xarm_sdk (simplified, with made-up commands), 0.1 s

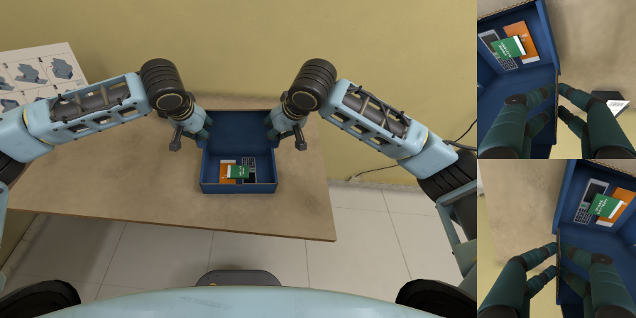R 507 -114 176, 36 8 -93, -24 97 -1, 0, tips 19 -4 129, 19 9 129, -19 7 129, -19 -5 128. L 504 113 178, 36 -8 -93, 24 97 1, 0, tips 18 6 131, 19 -6 130, -19 -7 130, -19 6 130. Base. Head 0 56. Camera 124 0 602, 56 0 -83, 0 -100 0
right.set_servo_cartesian([506.8, -113.6, 176.4, -179.4, 21.5, -165.8])
right.set_gripper_position(0)
right.move_thumb(18.7, -3.6, 129.0)
right.move_index(18.6, 8.8, 128.7)
right.move_middle(-18.6, 7.2, 128.7)
right.move_ring(-18.6, -5.4, 127.8)
left.set_servo_cartesian([504.3, 113.2, 178.1, 179.3, 21.5, 165.8])
left.set_gripper_position(0)
left.move_thumb(18.5, 6.4, 130.7)
left.move_index(18.6, -5.9, 130.1)
left.move_middle(-18.6, -6.7, 130.5)
left.move_ring(-18.6, 5.6, 130.1)
base.move(0.0, 0.0, 0.0)
head.move(-0.1, 55.9)

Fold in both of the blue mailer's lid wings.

right.set_servo_cartesian([505.2, -103.1, 175.3, -179.9, 21.7, -180.6])
right.move_thumb(18.6, 16.3, 116.0)
right.move_index(18.6, -21.6, 108.5)
right.move_middle(-18.6, -22.4, 108.0)
right.move_ring(-18.6, 21.5, 108.4)
left.set_servo_cartesian([503.7, 102.9, 176.6, 180.0, 21.7, 180.9])
left.move_thumb(18.5, -19.4, 114.3)
left.move_index(18.6, 27.8, 105.0)
left.move_middle(-18.6, 27.1, 104.6)
left.move_ring(-18.6, -27.6, 104.8)
base.move(-0.1, 0.0, 0.0)
